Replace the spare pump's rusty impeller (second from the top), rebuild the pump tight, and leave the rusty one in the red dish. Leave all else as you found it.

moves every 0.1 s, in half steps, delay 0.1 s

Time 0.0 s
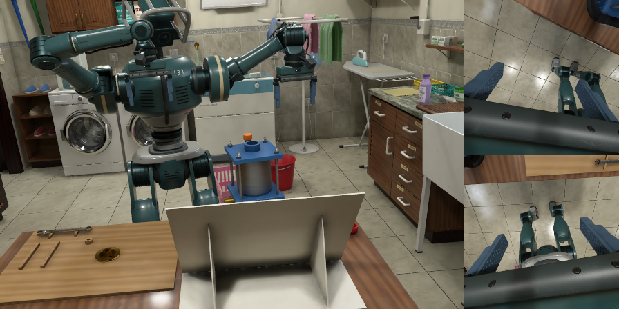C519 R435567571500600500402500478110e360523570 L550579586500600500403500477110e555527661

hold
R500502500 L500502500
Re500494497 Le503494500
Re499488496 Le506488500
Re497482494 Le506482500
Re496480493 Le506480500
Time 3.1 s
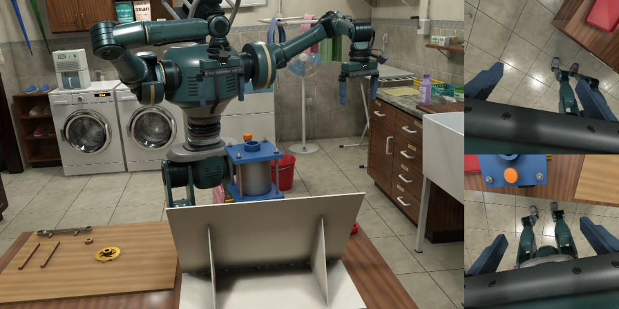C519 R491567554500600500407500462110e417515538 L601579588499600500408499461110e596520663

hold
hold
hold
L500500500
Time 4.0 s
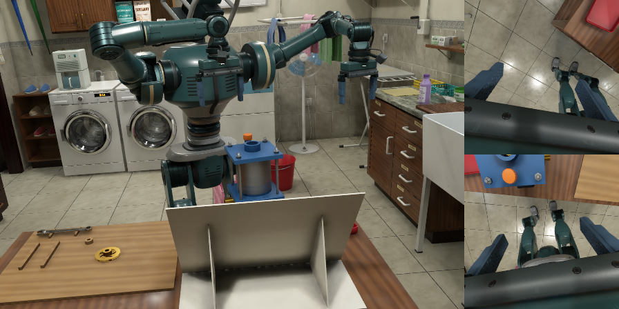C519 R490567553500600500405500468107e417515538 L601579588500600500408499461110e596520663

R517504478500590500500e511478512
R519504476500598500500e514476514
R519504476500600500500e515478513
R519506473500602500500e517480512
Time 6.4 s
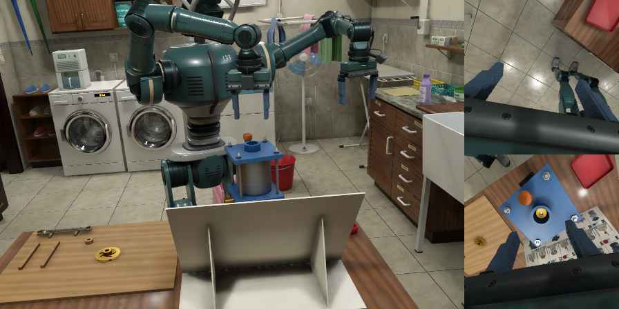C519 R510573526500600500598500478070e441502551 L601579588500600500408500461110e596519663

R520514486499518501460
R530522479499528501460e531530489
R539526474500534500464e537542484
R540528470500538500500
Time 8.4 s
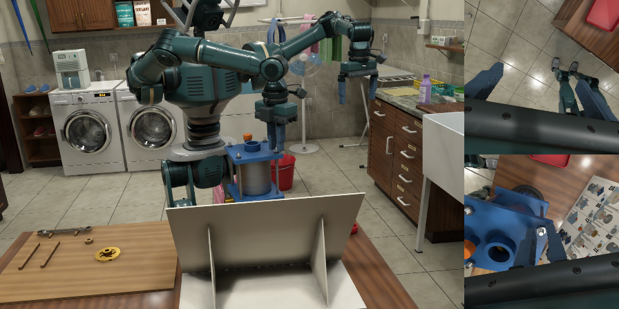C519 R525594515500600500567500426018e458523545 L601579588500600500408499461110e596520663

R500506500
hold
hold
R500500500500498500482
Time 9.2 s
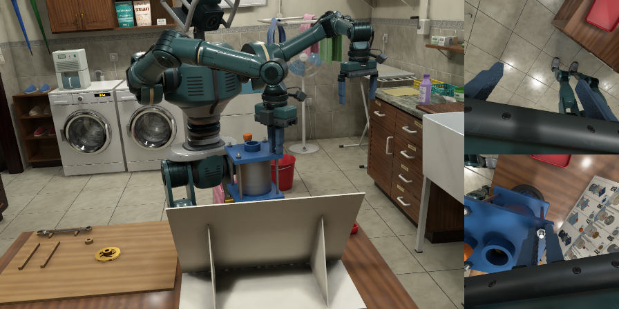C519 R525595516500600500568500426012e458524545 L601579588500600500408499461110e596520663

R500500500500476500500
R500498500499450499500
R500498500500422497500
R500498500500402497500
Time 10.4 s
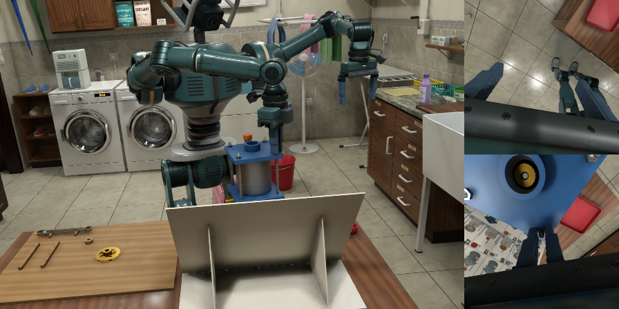C519 R525595516500600500547500588012e455530541 L601579588500600500408499461110e596520663

R499498499500392497500
R499496499500388497500
R499496499499388499500
R499496496499390499500
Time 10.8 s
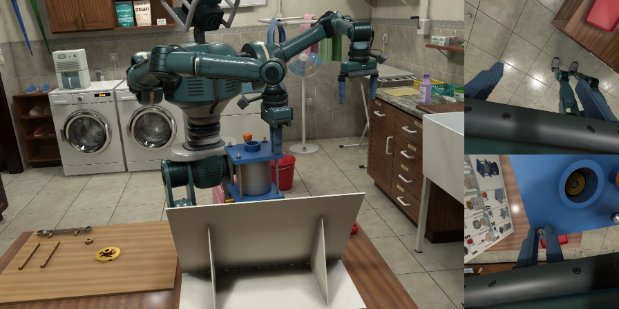C519 R525595516500600500467500594012e454533539 L601579588499600500408499461110e596520663

R499496496499390499500
R499496496499390499500
R499496496499390499500
R499496496500390497500e499502499
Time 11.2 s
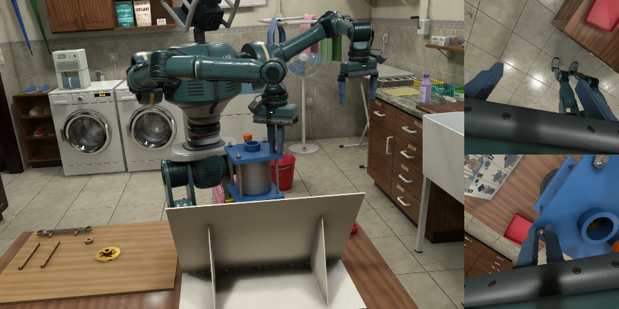C519 R525595516500600500408500540012e454535538 L601579588499600500408499461110e596520663

R499496496500388497500
R499496496499388499500
R499496496499390499500
R499496496499398499500
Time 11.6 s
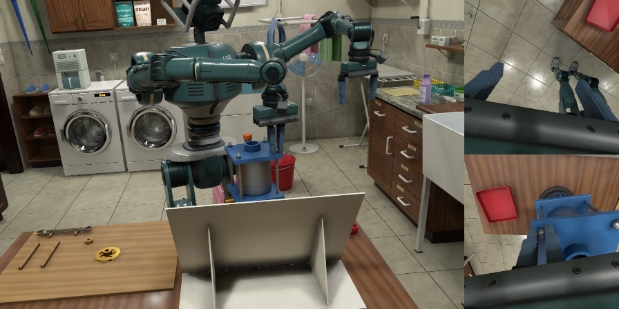C519 R525595516500600501409500459012e454537538 L601579588499600500408499461110e596520663

R499496496499436499500
R499496496499478499500
hold
hold
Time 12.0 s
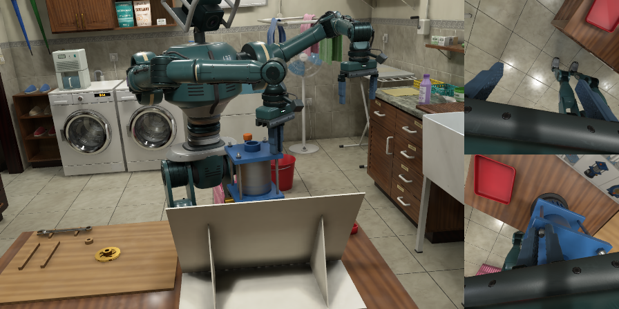C519 R525595516499600501432500427012e454538538 L601579588499600500408499461110e596520663

R500500500500500500500
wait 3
R500498497499526499510
R499496496499554499507
R499498499500580500500
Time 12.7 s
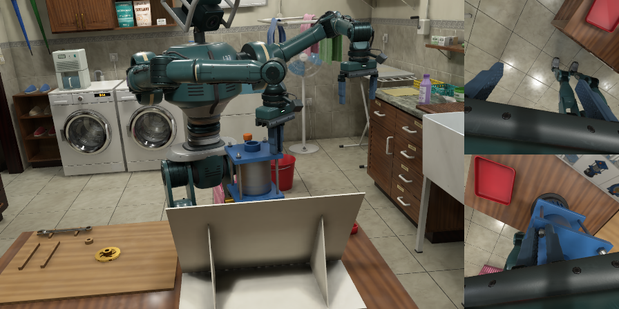C519 R525595516500600500427500432017e454538538 L601579588500600500408499461110e596520663

R500500500501600501500
R501500501501610501500
R501500501501612501500
R500500500500610503500
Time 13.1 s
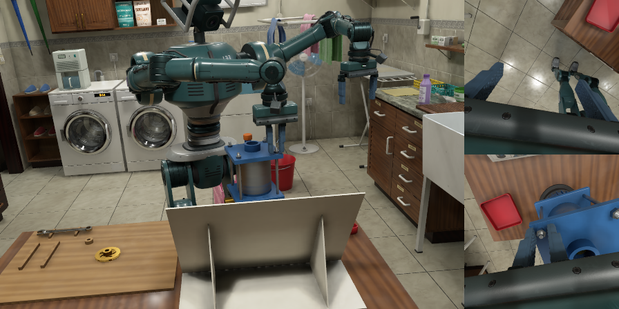C519 R525595515500600500400500495019e454537538 L601579588500600500408499461110e596520663

R500500500499610501500
R501500501500612500500e500486503
R500500500501612501500
R500500500501610501500
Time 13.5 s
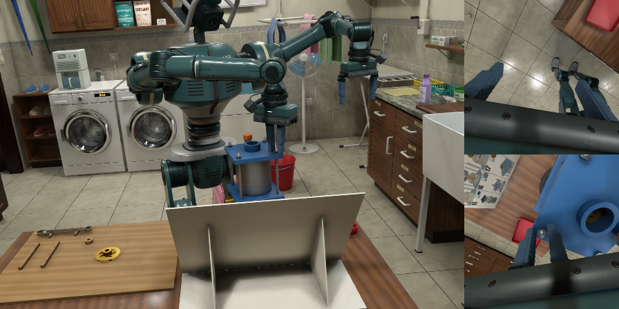C519 R525595516500600500429500571019e454535539 L601579588500600500408499461110e596520663

R500500500500610500500
R500500500500610500500
R500500500500610503500
R501500501500612503500e505486509
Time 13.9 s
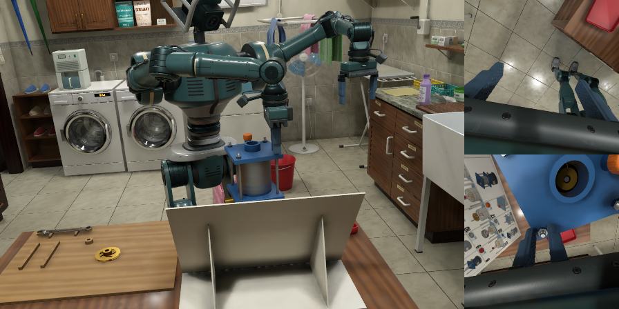C519 R525595515501600500505500600019e454533539 L601579588500600500408500461110e596520663

R500500500500612500500
R499500501500612500500
R499500499501610501500
R500500500500612503500
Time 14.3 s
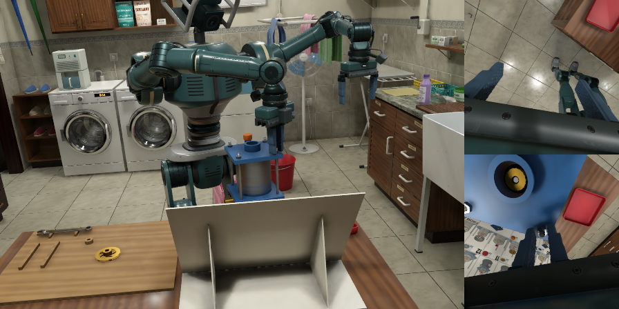C519 R525595516500600500577500563019e455530540 L601579588499600500408499461110e596520663

R501500501500610503500e508482511
R501500501500610500500
R500500500500612500500
R499500501501610501500
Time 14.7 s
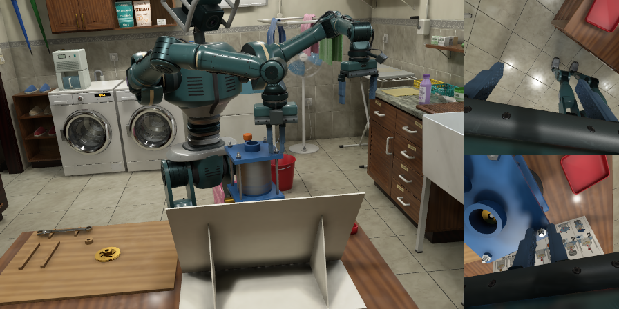C519 R525594515500600500599500484019e456527542 L601579588500600500408499461110e596520663

R500500500501610501500
R500500500500612503500
R500500500500602503500
R500500500500566500500
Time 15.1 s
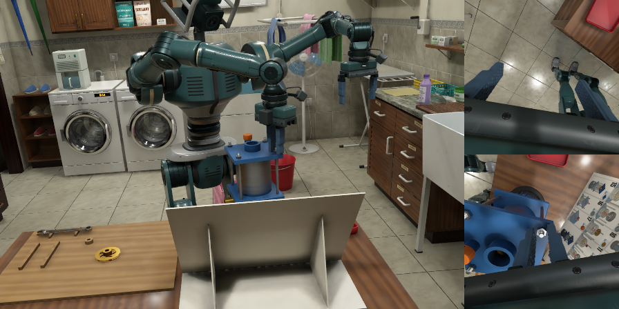C519 R525595515500600500555500417019e457525544 L601579588500600500408500461110e596520663

hold
hold
R500500500
R500500500500496500481
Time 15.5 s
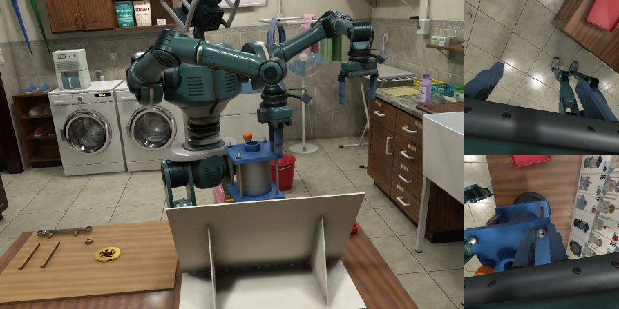C519 R525595515500600500529500404019e458524545 L601579588500600500408500461110e596520663

R500500500500476500500
R500500500500450500500
R500500500500422500500
R500500500500400500500
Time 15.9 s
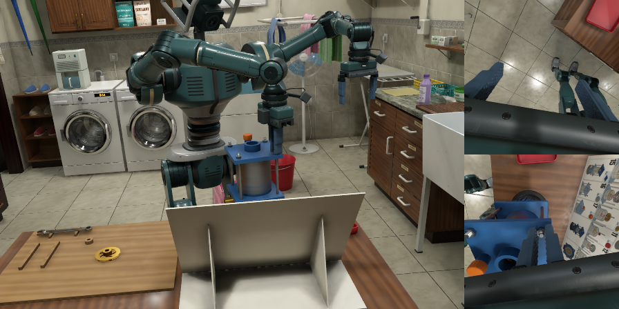C519 R525595516500600500546500411012e457524544 L601579588500600500408499461110e596520663

R500498500500392497500
R500498500500388497500e493508493
R500498500500388497500
R500498500499388499500
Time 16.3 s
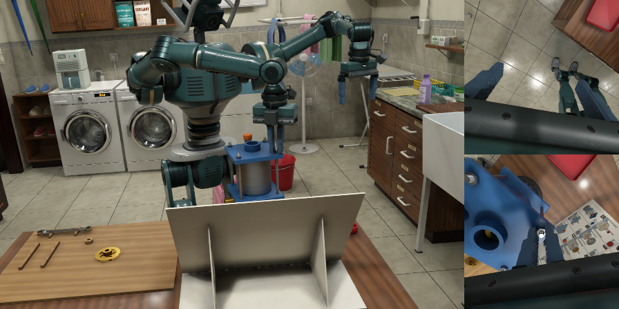C519 R525595516500600500595500470012e456527542 L601579588500600500408499461110e596520663

R500498500499388499500
R499498499500390497500
R499498499500390497500
R499498499500390497500
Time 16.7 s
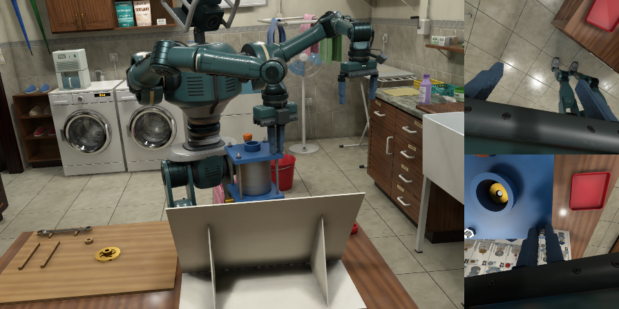C519 R525595516500600500586500551012e455530541 L601579588499600500408499461110e596520663

R499498499499388499500
R499498499499388499500e497504497
R499498499500390500500
R497498497500390500500
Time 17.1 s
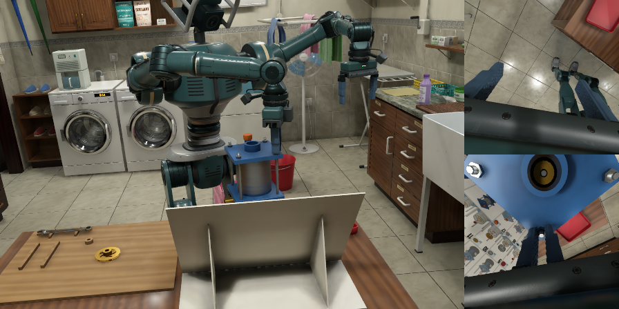C519 R526595516500600500520500598012e455532540 L601579588499600500408499461110e596520663

R497498497500388497500
R497498497500388497500
R497498497499388499500
R499498496499390499500
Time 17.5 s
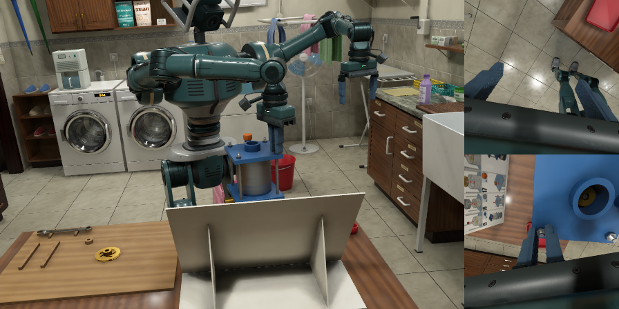C519 R526595516500600500440500580012e454535539 L601579588499600500408499461110e596520663

R499498496499390499500
R499496496499390499500
R499496496499388499500
R499496496500390497500e499500499
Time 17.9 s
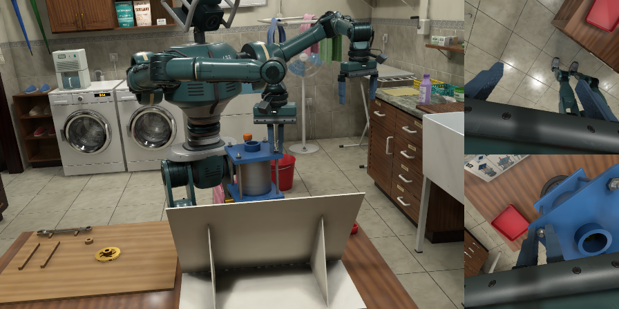C519 R525595516500600500400500509012e454537538 L601579588500600500408499461110e596520663

R499496496500390497500
R499496496499398499500
R499498496499436499500
R499498496499476499500
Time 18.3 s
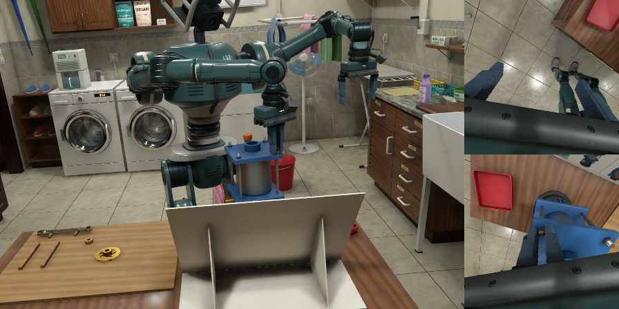C519 R525595516499600501424500435012e454538538 L601579588500600500408499461110e596519663

hold
hold
R500500500500500500500
hold
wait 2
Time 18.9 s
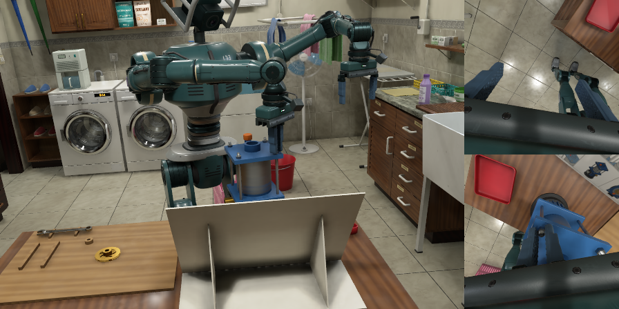C519 R525595516499600501432500426012e454539538 L601579588500600500408499461110e596519663

R500498497499526499510
R499498496500554500507
R499498496500580500500
R499498496499602501500
